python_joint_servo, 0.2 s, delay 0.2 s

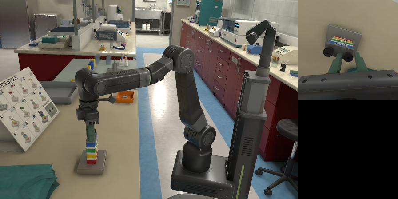R joints -49 32 59 0 90 -168, 468 367 147, 0 0 -100, -60 80 0, 33. Torso joints 252. Base. Camera 65 1204 664, 20 -91 -37, -97 -23 4
arm.servo_j([-0.852, 0.555, 1.024, 0.000, 1.563, -2.928])
arm.gripper.move(0.033)
torso.move(0.252)
base.move(0.000, 0.000, 0.000)

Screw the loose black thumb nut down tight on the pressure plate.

arm.servo_j([-0.852, 0.555, 1.024, 0.000, 1.565, -2.920])
arm.gripper.move(0.022)
